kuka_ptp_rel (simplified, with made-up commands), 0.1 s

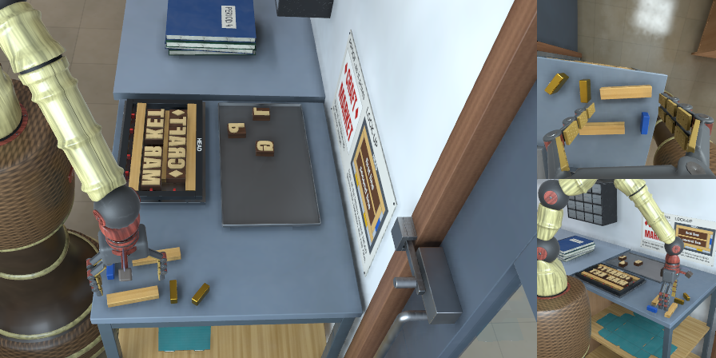R joints 47 17 36 91 1 36 -149, 406 -397 50, 0 1 -100, -98 -20 0, 121. Torso joints 252. Base. Camera 573 -1047 1197, 10 63 -77, 99 -5 9

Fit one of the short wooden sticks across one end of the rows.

PTP_REL {A1 0.04, A2 0.23, A3 -0.03, A4 -0.22, A5 0.00, A6 0.04, A7 -0.04}
